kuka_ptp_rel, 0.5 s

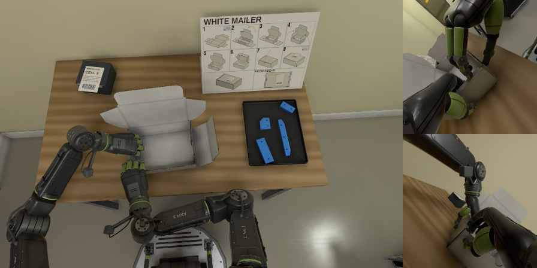R joints 47 9 -89 117 -26 -93 72, 413 93 72, 60 7 -80, 76 26 59, 27, tips 15 30 123, 20 77 126, 4 66 124, -12 64 121, -28 66 109. L joints 46 31 -43 88 79 -79 -59, 496 111 23, 14 -1 -99, 7 100 0, 12, tips 15 -34 124, 21 -61 126, 4 -60 124, -12 -60 121, -27 -66 109. Torso joints 425. Base. Camera 207 -127 938, 35 -3 -93, -7 -100 0

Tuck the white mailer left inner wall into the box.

R: PTP_REL {A1 -0.04, A2 0.03, A3 -0.05, A4 0.03, A5 -0.06, A6 -0.01, A7 0.04}
R: GRIP(12.3)
L: PTP_REL {A1 0.01, A2 -0.10, A3 -0.04, A4 -0.26, A5 -0.03, A6 0.07, A7 -0.18}
L: GRIP(15.9)
L: SET_thumb({thumb_x -0.2, thumb_y 2.1, thumb_z 0.1})
L: SET_middle({middle_x 0.0, middle_y -1.6, middle_z 0.7})
L: SET_ring({ring_x 0.0, ring_y -1.3, ring_z 0.0})
L: SET_little({little_x 0.0, little_y 0.3, little_z 0.0})
